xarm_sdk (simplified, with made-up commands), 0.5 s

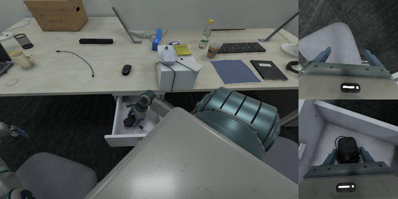R 449 -266 637, 25 44 -86, 92 -38 7, 73. L 724 240 729, 0 0 -100, 0 -100 0, 110. Camera 106 -57 1324, 43 -46 -78, -73 -68 0
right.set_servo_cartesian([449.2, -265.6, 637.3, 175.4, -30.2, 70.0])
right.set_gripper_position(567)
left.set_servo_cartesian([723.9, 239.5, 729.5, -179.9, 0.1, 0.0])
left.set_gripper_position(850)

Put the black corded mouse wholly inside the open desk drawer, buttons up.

right.set_servo_cartesian([450.6, -265.7, 632.6, 175.4, -30.2, 70.0])
right.set_gripper_position(493)
left.set_servo_cartesian([723.9, 239.7, 729.4, -179.9, 0.1, 0.0])
